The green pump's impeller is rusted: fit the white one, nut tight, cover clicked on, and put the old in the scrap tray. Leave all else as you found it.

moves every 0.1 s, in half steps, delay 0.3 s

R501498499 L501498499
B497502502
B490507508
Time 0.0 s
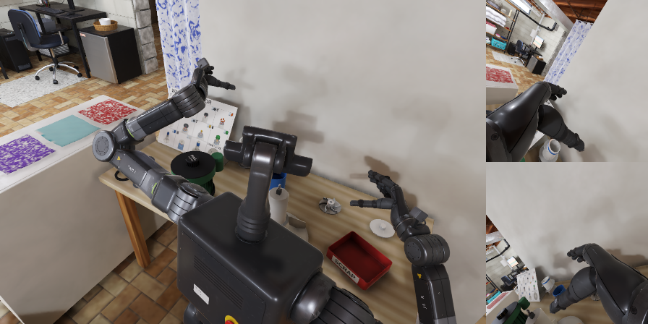C537 R591645414428520567561472574096t515488623i521606624m504606625r487607622l472604602e613697307 L486597494570527566563520425096t515512623i521394624m504394625r487393622l472396602e405635447

B481514517
B471521526
B462527533
B455531539
B450534543
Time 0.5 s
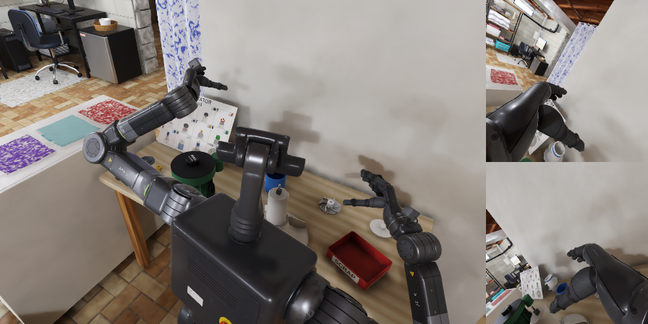C537 R584645416426520564558472576096t515488623i521606624m504606625r487607622l472604602e609697308 L476597492567528569566520427096t515512623i521394624m504394625r487393622l472396602e398635444

B447536546
B446537547
B446537547
B447535545
B452532542
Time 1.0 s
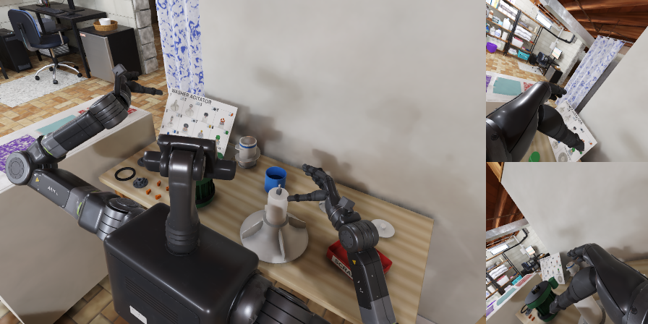C537 R536645420416520550544472585096t515488623i521606624m504606625r487607622l472604602e580697319 L417597476555527579577520440096t515512623i521394624m504394625r487393622l472396602e348635414

B458529536
B467524529
B475518522
B485511514
R506502503
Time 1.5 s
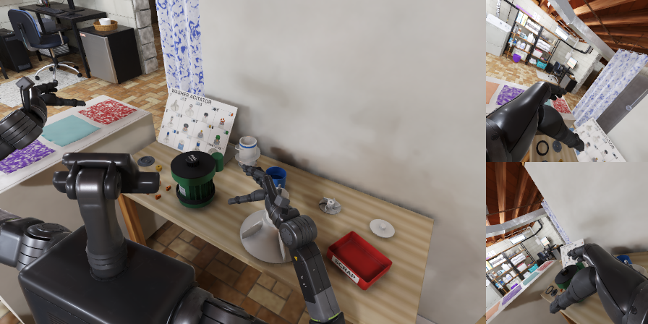C537 R499645416410520539532471590096t515488623i521606624m504606625r487607622l472604602e559697323 L374597456544527586585520451096t515512623i521394624m504394625r487393622l472396602e316634388

hold
hold
hold
hold
hold
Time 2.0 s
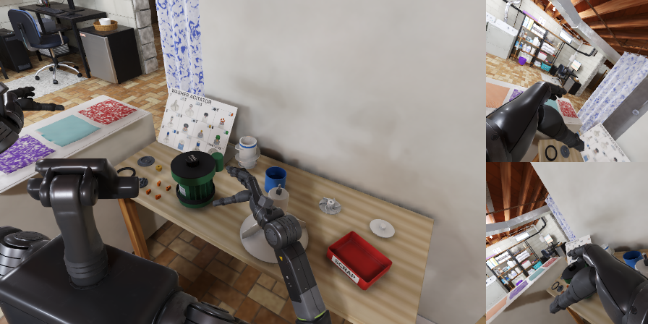C537 R492645416409520536530472591096t515488623i521606624m504606625r487607622l472604602e551697323 L365597451541527587586520454096t515512623i521394624m504394625r487393622l472396602e306634378

hold
hold
hold
Lm500502500
Li498500500m500519499r500511501l500502501
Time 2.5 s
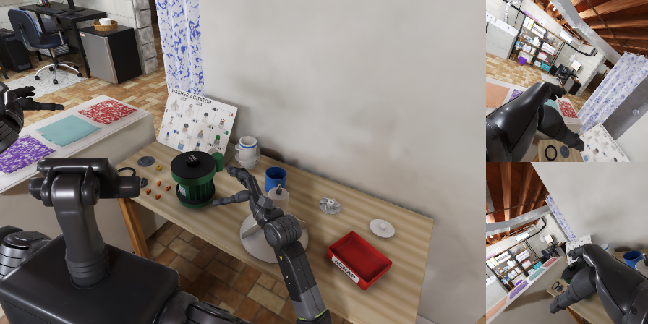C537 R491645416409520536529472591096t515488623i521606624m504606625r487607622l472604602e551697324 L364597451540527587586520454096t515512623i521394624m504394625r487393622l472396602e306635379

Li496500500m500544485r500542494l502524507
Li495500500m502554462r502563467l506554496
Lm502539457r503549448l507560468
Li498500500m502516471r502521458l505536455
Ll501510466
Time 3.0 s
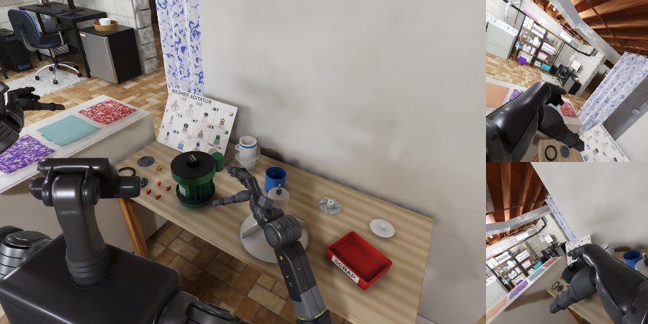C537 R491645416409520536529472591096t515488623i521606624m504606625r487607622l472604602e551697324 L364597451541527587586520454085t515512623i518395624m504430616r487425619l473413608e306635379

Lm500501494
Lm500500495r500500498l500498495
Rm500498500 Lr500500498l500499497
Ri498500500m500481499r500489501l500498501 Lr500500498l501500498
Ri496500500m500456485r500458494l502476507 Lr500500498
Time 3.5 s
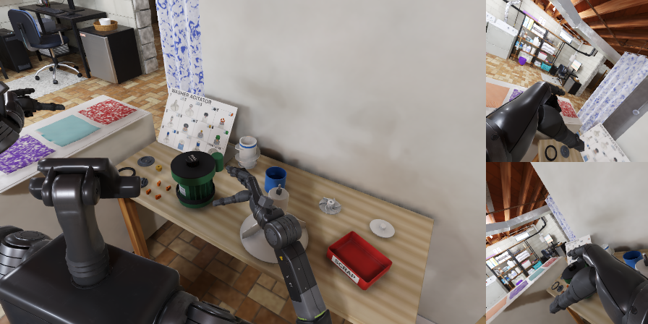C537 R491645416409520536529472591096t515488623i521606624m504606625r487607622l472604602e551697324 L364597451540527587586520454072t515512623i515395624m506457577r490461570l478462562e306635379

Ri495500500m502446462r502437467l506446496
Rm502461457r503451448l507440468
Ri498500500m502484471r502479458l505464455 Lr500499499
Rl501490466
Rm500499494
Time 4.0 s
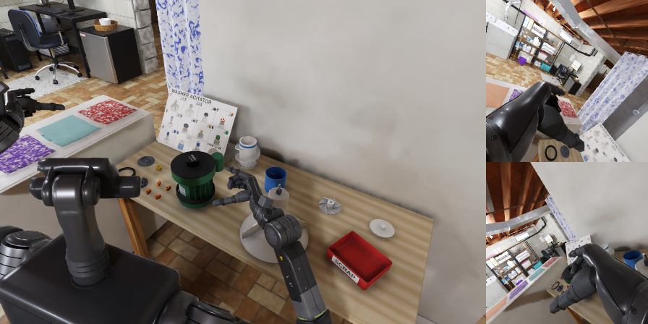C537 R491645416409520536529472591076t515488623i517605624m505552598r489548601l476560605e551697324 L365597451540527587586520454072t515512623i515394624m506456574r490461567l479461560e306635379

Rm500500495r500500498l500502495
Rr500500498l500501497
Rr500500498l501500498 L503502503
Rr500500498 L504508510497502497500
L507514518494506497500e501512510
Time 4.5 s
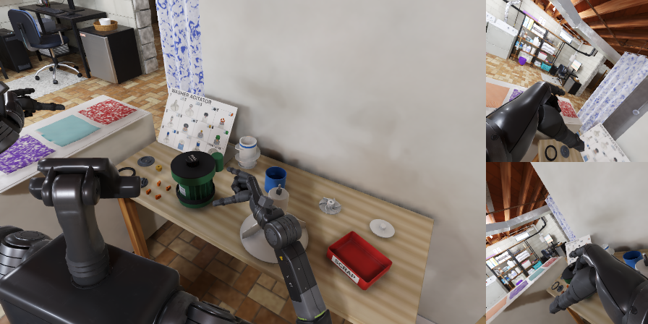C537 R491645416409520536529472591072t515488623i515606624m506544575r490539569l478539561e551697324 L365597451541527587586520454072t515512623i515394624m506456574r490460566l479461560e306635379

L510520524493508496500e501514510
Rr500501499 L514526528493508496500e503516514
L520532534490510496500e506518523
L525536540489512494500e507520527
L535540544489514494500e510520530
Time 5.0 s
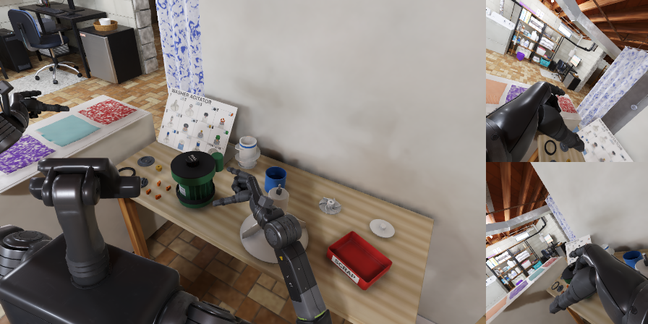C537 R491645416409520536529472591072t515488623i515606624m506544574r490539567l479539560e551697324 L366601455545530584585516449072t515512623i515394624m506456574r490460566l479461560e306637381

L542546546487516496500
L551550546487518496500e517522537
Re499498499 L559552546487520496500e518518538
L568552543487522499500e520512540
Re501504504 L576552540487522501500e524508544
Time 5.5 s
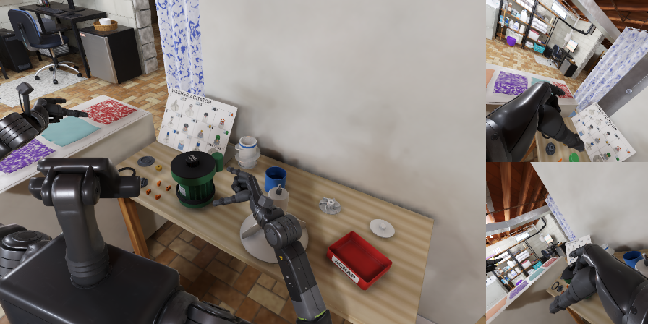C537 R491645416409520536529472591072t515488623i515606624m506544574r490540567l479539560e551697324 L375612466556536574578506438072t515512623i515394624m506456574r490460566l479461560e309642388

L580554536487522501500e528502545
L585554532489522503500e528502545
L585552526490522504500e531494543
L585552520491522508500e528492540
L581548516493522510500e532486538
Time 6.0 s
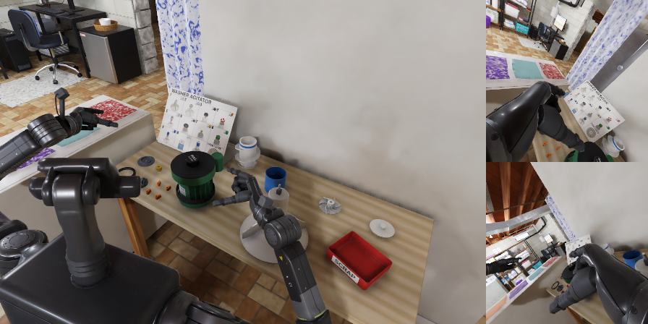C537 R491645416409520536529472591072t515488623i515606624m506544574r490540567l479539560e551697324 L394627477570543557564497423072t515512623i515394624m506456574r490460566l479461560e315645400

L575548513494520511500e532482536
L568544509494518511500e527482530
L559540506497516511500e525480526
L554538503497514511500e527478524
L544534502497512511500e523480520
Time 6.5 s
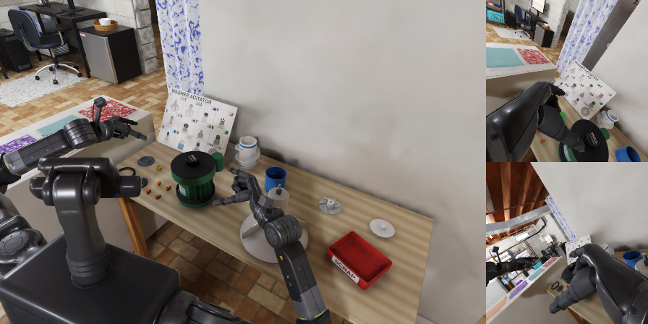C537 R491645416409520536529472591072t515488623i515606624m506544574r490540567l479539560e551697324 L416641482575553540549496413072t515512623i515394624m506456574r490460566l479461560e323643410

L535528502499510510500e523480517
L527524502500508508500e518482513
L518518502500506508500e515484510
L513514499501504507500e508486506
L510508499501502504500
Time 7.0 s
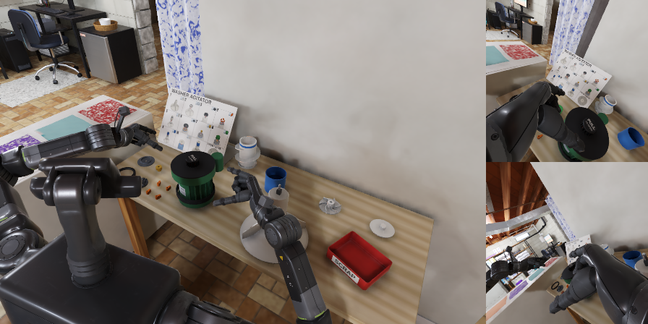C537 R492645416409520536529472591072t515488623i515606624m506544574r490540567l479539560e551697324 L428651483573561529538498408072t515512623i515394624m506456574r490460566l479461560e330637416

hold
hold
hold
hold
hold
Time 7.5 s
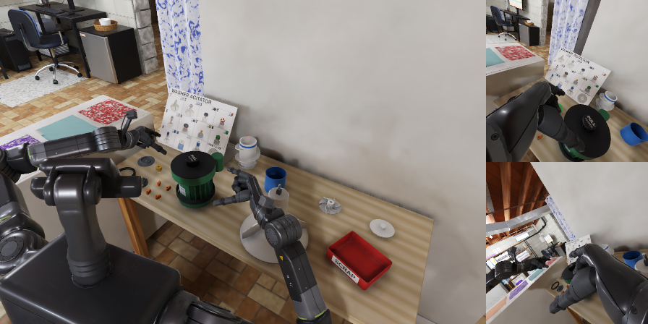C537 R491645416409520536529472591072t515488623i515606624m506544574r490540567l479539560e551697324 L431655483572564528536500407072t515512623i515394624m506456574r490460566l479461560e332635418

L500496497
L499496496
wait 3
L513510501t500495501i500504501
L525526509t500490502i500510502
L541544516499500501500t500488501i500512501
L549554519t500493501i500506501
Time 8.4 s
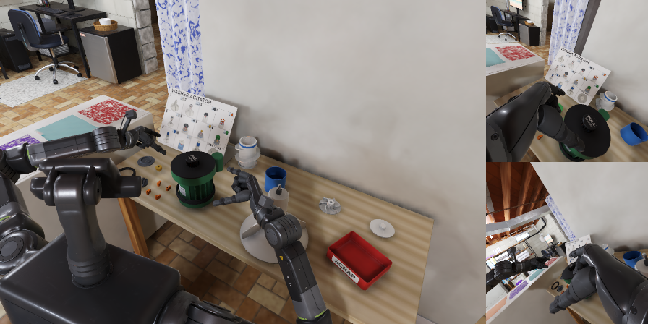C537 R491645416409520536529472591072t515488623i515606624m506544574r490540567l479539560e551697324 L431654483572564528536500407071t515512623i515395624m506456574r490460566l479461560e332635418

L555560519t500479501i500520501m500500498r500500498l500499498e551512534
L552556519t500499500i500503500m501500500r500500499l500499500
L544544516t500501499i500499499m500500501
L538540513500500500500t500496499i500504499m500500501
L535534513t501473497i502527497m500500497r500499498l500500498
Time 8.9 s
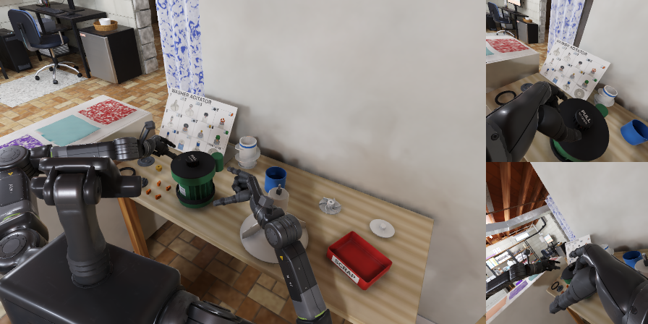C537 R492645416409520536529472591072t515488623i515606624m506544574r490540567l479539560e551697324 L443668488571565527536500407040t515491626i515416627m506456573r490460565l479461559e342637425

L537530512t500499500i500501500m500500499r500500501l500501500
L532526510t499511500i499487500m500500501r500500501
L525522506t500517500i499481500
L516514504t500508499i500490499
Li500498500
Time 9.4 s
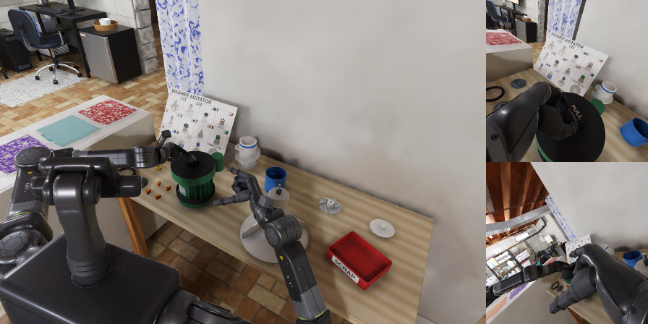C537 R491645416409520536529472591072t515488623i515606624m506544574r490540567l479539560e551697324 L453678492571565527536500407029t515484625i516423626m506456573r490460565l479461559e352642431

hold
hold
Lt500496500i500503500
Lt500490500i500508500
Lt500487500i500511500
Lt500488500i500511500
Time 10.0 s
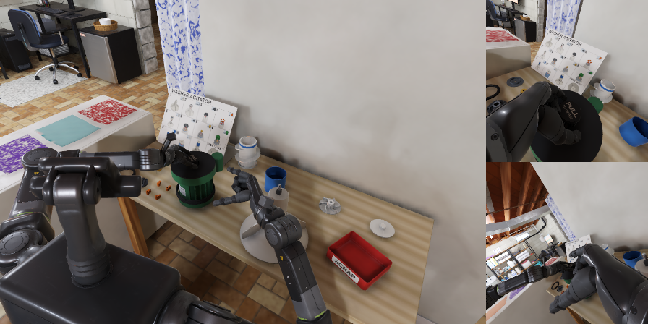C537 R492645416409520536529472591072t515488623i515606624m506544574r490540567l479539560e551697324 L456680493571565527536500407048t515496624i515410626m506456574r490460566l478461559e356644432

Lt500490500i500512500
Lt500497500i500506499
Lt501481496i502522495m500500497r500500498l500499498
Lt503465490i505536489r500500497l501500497
L500496497t504461487i506540486m500500497r500500497l501499497
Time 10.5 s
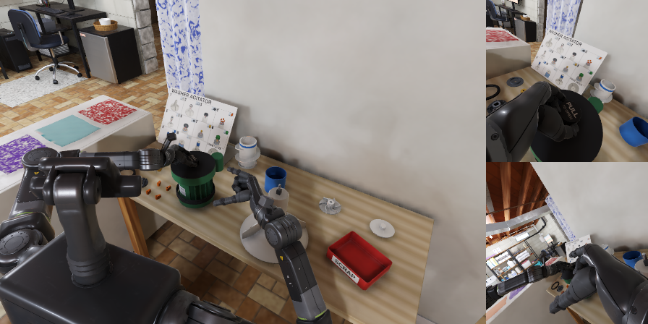C537 R492645416409520536529472591072t515488623i515606624m506544574r490540567l479539560e551697324 L455680493571565527536500407030t515484625i515420626m506456574r490460566l478461559e356644432

L500490497t504459485i505543484m500500497r500500497l501499497
L499484496m500500497r500500497e500486500
L497478497m500500497r500500497l500500498
L499468499m500500497r500500497l500500498
L497450497
L500450494m500500497r500499497l500499498
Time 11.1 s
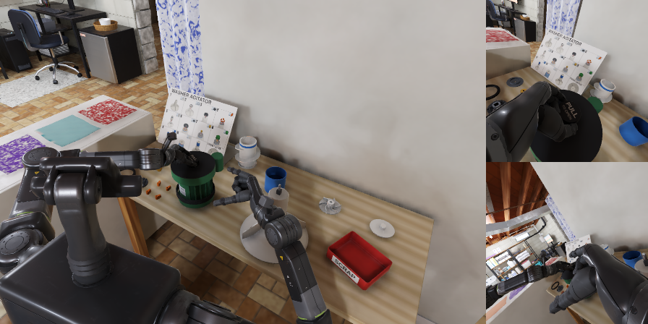C537 R492645416409520536529472591072t515488623i515606624m506544574r490540567l479539560e551697324 L456680493571565527536499407028t514481624i515421625m506456569r490460561l479460555e356643432

L524440499500498500500
L552438499500494500500t506460485m500500497l500499498e556466514
L582458498500492500500m500499498r500499499e588472520
L603482496500488500500e610484520
L612498496500488500500e623494516
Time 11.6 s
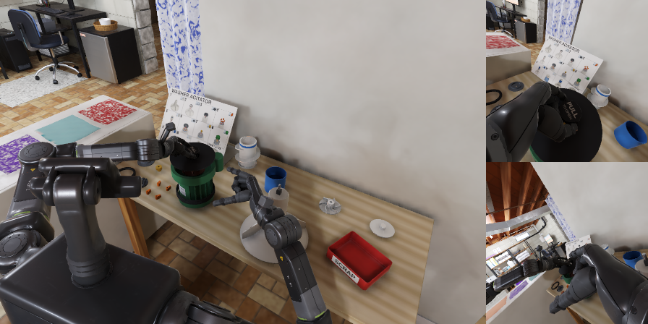C537 R491645416409520536529472591072t515488623i515606624m506544574r490540567l479539560e551697324 L457669492571565528537500407027t514481624i517421625m506456565r490459557l478459552e357638432

L612498496500488500500t507460485r499498499e624498506
L609496496501486501500e627498495
L609498494501486499500e633506487
L602516495501488499500e625516478
L588536498501488499500e613526472
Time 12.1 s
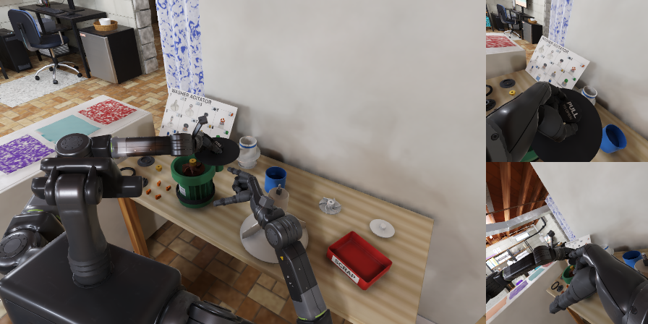C537 R492645416409520536529472591072t515488623i515606624m506544574r490540567l479539560e551697324 L483664493568565534545499411028t514481624i517421625m506455563r490458556l478459551e385634436

L555560499e575536479
L525580497e541546490
L504590501e520552497
L499588501e511552497
L496590499500500500500e510552496
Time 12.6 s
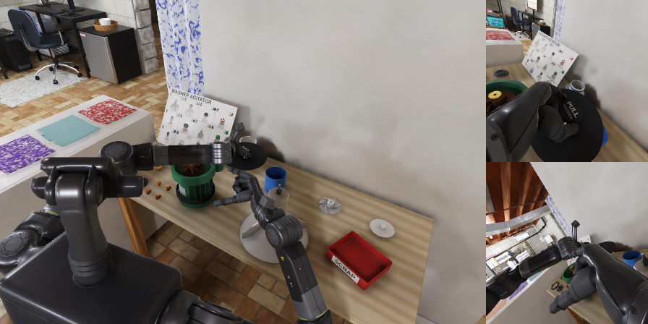C537 R492645416409520536530472591072t515488623i515606624m506544574r490540567l479539560e551697324 L508671492564565541554500416028t516481624i517421625m506455563r490457556l478459551e414638431

L497588497e513550493
L497588497e511560489
L496590499e511570486
L496588499
L497584497
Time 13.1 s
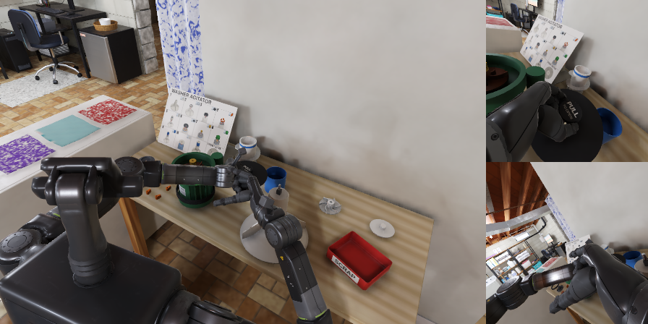C537 R492645416409520536529472591072t515488623i515606624m506544574r490540567l479539560e551697324 L509696492564565541554500416028t516481624i517421625m506455563r490457556l478459551e417651430

L499566499e514556477
L497550497t506460485e510550479
L496534499e509536483
L496520499e506524489
hold
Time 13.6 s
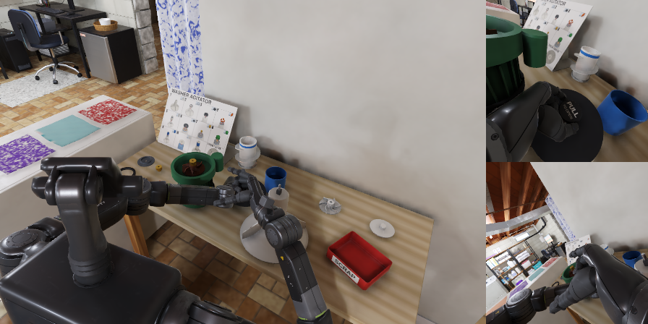C537 R492645416409520536529472591072t515488623i515606624m506544574r490540567l479539560e551697324 L509718492564565541554500416028t516481624i517421625m506455563r490457556l478459551e420668426

L499500499
hold
hold
hold
hold
